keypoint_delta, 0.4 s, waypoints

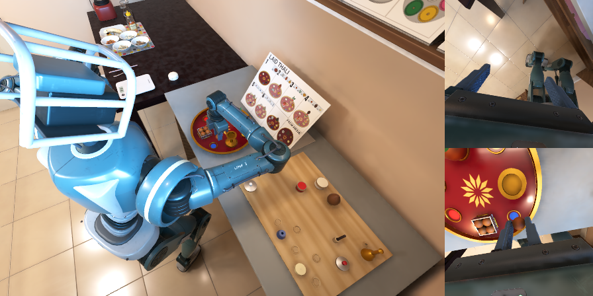R -29 748 585, 0 100 0, 46 0 -89, 25. L -498 610 669, 0 100 0, 85 0 -52, 110. Base. Camera 848, -1 82 57, 100 1 0

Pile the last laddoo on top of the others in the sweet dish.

R440515574502500498498500506 L500500500500500499500501499 B500500500
